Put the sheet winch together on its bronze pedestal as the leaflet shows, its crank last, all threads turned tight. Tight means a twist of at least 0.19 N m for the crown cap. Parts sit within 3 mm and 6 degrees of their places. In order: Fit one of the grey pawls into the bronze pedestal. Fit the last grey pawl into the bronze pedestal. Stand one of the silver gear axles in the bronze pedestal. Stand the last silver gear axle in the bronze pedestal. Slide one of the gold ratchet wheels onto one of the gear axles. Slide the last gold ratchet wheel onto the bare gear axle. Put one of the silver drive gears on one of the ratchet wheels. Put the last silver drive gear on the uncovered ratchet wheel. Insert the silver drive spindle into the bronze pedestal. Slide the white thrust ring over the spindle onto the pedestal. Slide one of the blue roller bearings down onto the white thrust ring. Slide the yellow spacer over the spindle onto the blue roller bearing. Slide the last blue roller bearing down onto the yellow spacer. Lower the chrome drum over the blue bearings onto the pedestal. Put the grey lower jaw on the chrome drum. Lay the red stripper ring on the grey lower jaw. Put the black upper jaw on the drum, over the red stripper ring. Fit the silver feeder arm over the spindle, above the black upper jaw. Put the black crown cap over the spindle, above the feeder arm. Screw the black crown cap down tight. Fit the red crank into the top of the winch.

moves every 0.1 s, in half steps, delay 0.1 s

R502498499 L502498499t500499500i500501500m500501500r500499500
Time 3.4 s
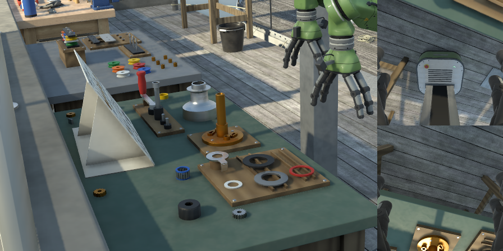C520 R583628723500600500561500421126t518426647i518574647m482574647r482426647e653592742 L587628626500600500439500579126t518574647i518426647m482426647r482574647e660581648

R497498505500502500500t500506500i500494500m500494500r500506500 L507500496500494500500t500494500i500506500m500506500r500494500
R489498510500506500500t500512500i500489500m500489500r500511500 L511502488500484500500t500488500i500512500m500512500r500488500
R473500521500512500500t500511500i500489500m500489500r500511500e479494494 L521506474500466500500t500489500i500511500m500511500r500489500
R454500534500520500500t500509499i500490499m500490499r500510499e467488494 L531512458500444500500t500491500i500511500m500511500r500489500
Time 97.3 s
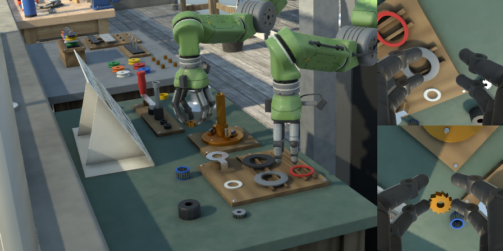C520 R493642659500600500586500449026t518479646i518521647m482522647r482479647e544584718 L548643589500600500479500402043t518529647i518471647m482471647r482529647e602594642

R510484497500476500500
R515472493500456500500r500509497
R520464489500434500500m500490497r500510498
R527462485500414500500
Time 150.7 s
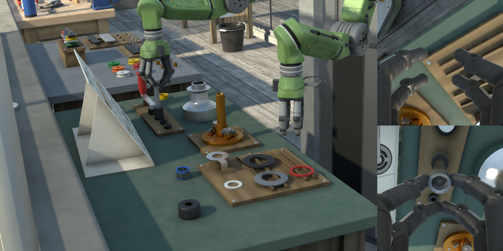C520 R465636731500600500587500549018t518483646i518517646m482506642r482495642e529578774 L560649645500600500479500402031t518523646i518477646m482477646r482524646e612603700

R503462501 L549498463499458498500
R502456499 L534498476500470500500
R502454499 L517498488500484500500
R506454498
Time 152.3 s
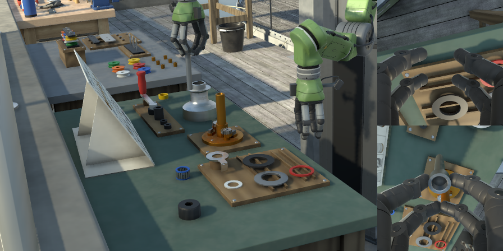C520 R497602696500600500579500562018t518483646i518517646m482506642r482495642e541560756 L569649637500600500506500400031t518523646i518477646m482477646r482524646e613603698

R570482431500492500500
R565490436498492501500
R553494449497492499500
R539496464
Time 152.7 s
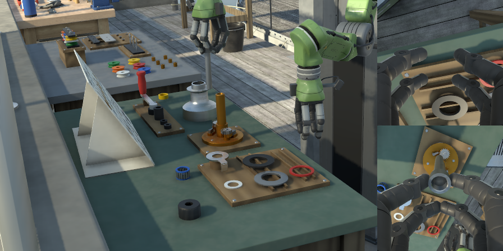C520 R511599681500600501575500566018t518483646i518517646m482506642r482495642e545558747 L569649637500600500506500400031t518523646i518477646m482477646r482524646e613603698

R522498482
R511498494498498501500
R503500501
R501502504
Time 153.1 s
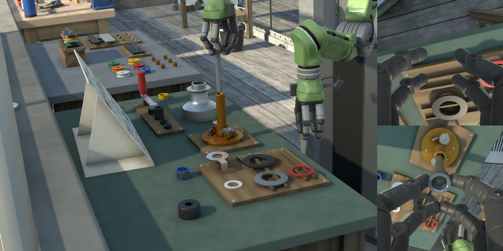C520 R515600677500600500574500568018t518483646i518517646m482506642r482495642e546558745 L569649637500600500506500400031t518523646i518477646m482477646r482524646e613603698

hold
hold
hold
hold
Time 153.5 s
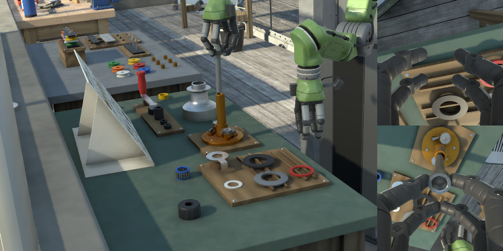C520 R515600677500600500573500568018t518483646i518517646m482506642r482495642e546558745 L569649637500600501506501400031t518523646i518477646m482477646r482524646e613603698

hold
R500496506 L499498504
hold
hold
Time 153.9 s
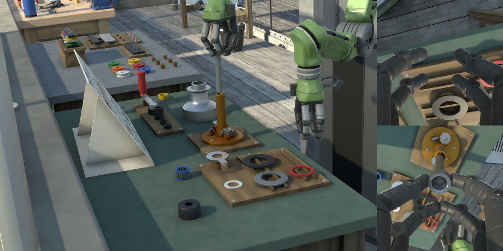C520 R515600677500600500573500568018t518483646i518517646m482506642r482495642e546558745 L569649637500600501506501400031t518523646i518477646m482477646r482524646e613603698

hold
R501498504
R503500503
R504502505
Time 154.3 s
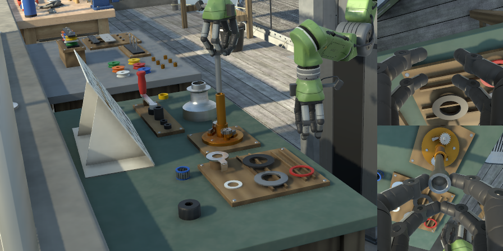C520 R515600677500600500573500568018t518483646i518517646m482506642r482495642e546559745 L569649637500600501506501400031t518523646i518477646m482477646r482524646e613603698

R504502505
hold
hold
hold
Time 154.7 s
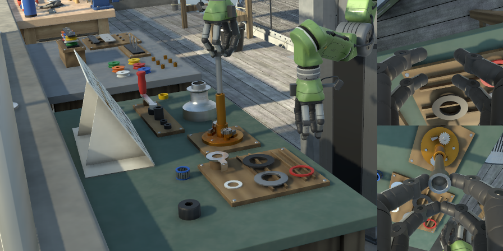C520 R516601677500600500573500568018t518483646i518517646m482506642r482495642e546559746 L569649637500600501506501400031t518523646i518477646m482477646r482524646e613603698

hold
R501498504
R502502506
R502506506
